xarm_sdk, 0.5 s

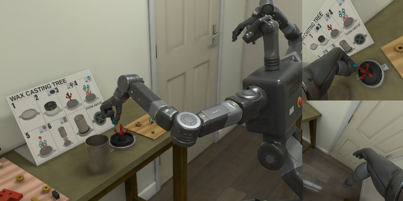R 345 -366 281, 0 0 -100, 100 0 0, 96, tips 15 -12 123, 21 106 124, 4 106 125, -13 107 122, -28 104 102. L 520 503 104, -2 3 -100, -100 -10 1, 0, tips 15 -38 125, 17 -52 126, 7 -43 71, -9 -40 63, -21 -40 57. Base. Camera -438 1416 787, 58 -70 -41, -78 -62 -4
right.set_servo_cartesian([345.5, -365.9, 281.1, -179.9, -0.1, 90.0])
right.set_gripper_position(850)
right.move_thumb(14.9, -12.0, 123.1)
right.move_index(21.1, 105.6, 124.2)
right.move_middle(3.9, 106.3, 125.3)
right.move_ring(-12.5, 106.7, 121.6)
right.move_little(-28.2, 104.3, 102.2)
left.set_servo_cartesian([519.7, 503.0, 104.4, 179.3, 1.7, -84.4])
left.set_gripper_position(0)
left.move_thumb(14.7, -38.3, 124.7)
left.move_index(16.6, -51.7, 125.7)
left.move_middle(6.7, -43.2, 70.9)
left.move_ring(-9.5, -40.3, 62.8)
left.move_little(-20.9, -40.0, 56.5)
base.move(0.0, 0.0, 0.0)

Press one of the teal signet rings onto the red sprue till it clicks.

right.set_servo_cartesian([345.7, -365.8, 281.1, -180.0, -0.1, 90.0])
left.set_servo_cartesian([521.1, 502.8, 98.5, 179.1, 1.7, -86.3])
left.set_gripper_position(1)
left.move_thumb(14.8, -41.6, 124.2)
left.move_index(17.4, -48.2, 124.9)
left.move_middle(6.6, -43.2, 71.4)
left.move_ring(-9.5, -40.3, 63.1)
left.move_little(-21.0, -39.9, 57.0)
